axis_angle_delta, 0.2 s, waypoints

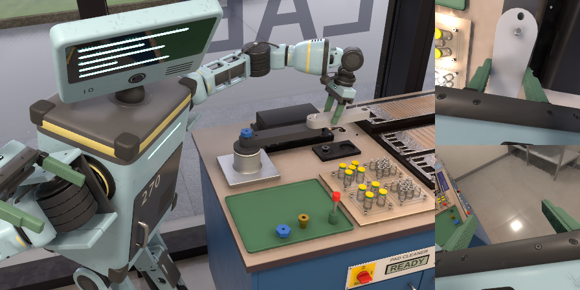R 136 -364 449, 90 10 -42, 13 -99 4, 110. L 450 574 159, -22 -16 -96, -56 83 0, 51. Base. Camera 579 -755 860, -33 79 -52, 93 35 -5

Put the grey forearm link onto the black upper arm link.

right position: 0.0 0.0 0.0; rotation: -0.12 -0.95 -0.28 0.1
left rotation: 0.63 -0.77 0.06 0.1; gripper: 7.2
base: 0.0 0.0 0.0
